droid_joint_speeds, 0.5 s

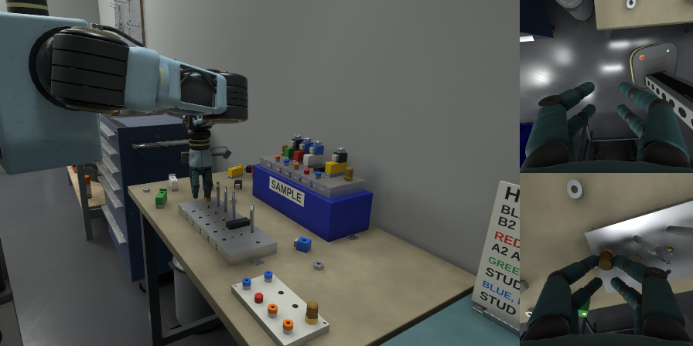R joints 80 -7 -103 65 -95 75 9, 447 99 913, 1 0 -100, -43 -90 0, 16, tips 19 -16 131, 19 16 131, -19 14 131, -19 -14 131. L joints 98 124 -99 135 -95 91 -94, 247 450 1030, 0 0 -100, -25 -97 0, 32, tips 19 24 131, 19 -24 131, -19 -24 131, -19 24 131. Torso joints 780. Base. Camera -93 -752 1288, 64 71 -30, 74 -67 2

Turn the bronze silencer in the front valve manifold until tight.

[-0.05, -0.14, 0.06, -0.31, -0.02, 0.03, 2.01, 1.00, 0.001, 0.017, -0.007, 0.000, -0.028, -0.012, 0.000, -0.028, -0.013, 0.000, 0.029, -0.013, 0.00, 0.00, 0.00, 0.00, 0.00, 0.00, 0.00, 0.71, 0.000, 0.000, 0.000, 0.000, 0.000, 0.000, 0.000, 0.000, 0.000, 0.000, 0.000, 0.000, 0.000, 0.000, 0.000, 0.000]
